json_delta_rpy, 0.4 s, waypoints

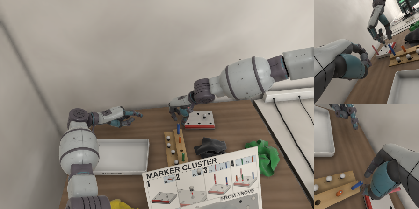R 774 -2 126, 0 -1 -100, 82 57 -1, 10, tips 22 36 153, 24 78 154, 9 54 93. L 824 250 121, 16 -47 -87, -27 83 -49, 0, tips 44 -96 117, 40 -136 150, 8 -50 80. Base. Camera 28 240 931, 73 -14 -66, -24 -97 -6

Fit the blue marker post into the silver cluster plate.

{"right": {"position": {"x": -0.1, "y": 0.4, "z": -9.0}, "grip": 0.07, "thumb": {"thumb_x": 0.1, "thumb_y": 2.6, "thumb_z": -0.4}, "index": {"index_x": -0.1, "index_y": 0.6, "index_z": 0.0}, "middle": {"middle_x": -0.5, "middle_y": 0.1, "middle_z": -0.1}}, "left": {"position": {"x": 0.2, "y": -0.1, "z": -0.2}, "thumb": {"thumb_x": -0.1, "thumb_y": 0.1, "thumb_z": 0.0}, "index": {"index_x": -0.1, "index_y": 0.2, "index_z": 0.1}, "middle": {"middle_x": 0.0, "middle_y": 0.0, "middle_z": -0.1}}}
